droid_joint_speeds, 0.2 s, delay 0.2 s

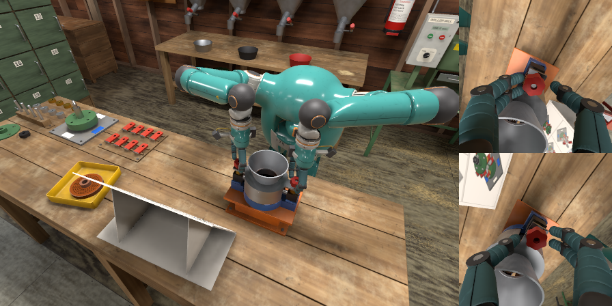R joints 132 57 -76 95 111 -98 -145, 497 -95 188, -1 -1 -100, -83 -56 1, 45, tips 0 -33 145, 12 30 146, -12 29 146. L joints 146 58 -98 96 -60 86 85, 498 94 188, 0 0 -100, 93 38 0, 42, tips 0 33 145, 12 -26 146, -12 -26 146. Torso joints 372. Base. Camera 1025 134 726, -68 -34 -66, -44 90 -1

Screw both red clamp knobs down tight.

[0.00, 0.00, 0.00, 0.00, 0.00, 0.00, 0.00, 0.67, 0.000, 0.018, 0.000, 0.000, -0.024, 0.000, 0.000, -0.020, 0.000, 0.00, 0.00, 0.00, 0.00, 0.00, 0.00, 0.00, 0.68, 0.000, -0.020, 0.000, 0.000, 0.031, -0.002, 0.000, 0.031, -0.002, 0.000, 0.000, 0.000, 0.00]
